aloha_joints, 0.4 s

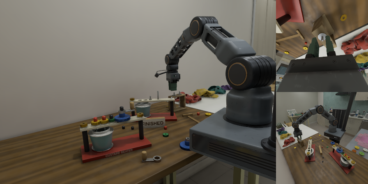R joints 27 47 74 0 60 -82, 558 -258 152, 0 0 -100, 82 -58 0, 23. Torso joints 576. Base. Camera -107 691 365, 71 -68 -19, -70 -71 -6
[0.477, 0.813, 1.286, -0.002, 1.042, -1.433, 0.24, 0.576, 0.000, 0.000, 0.000]

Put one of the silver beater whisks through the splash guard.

[0.476, 0.860, 1.297, -0.002, 0.984, -1.432, 0.24, 0.576, 0.000, 0.000, 0.000]
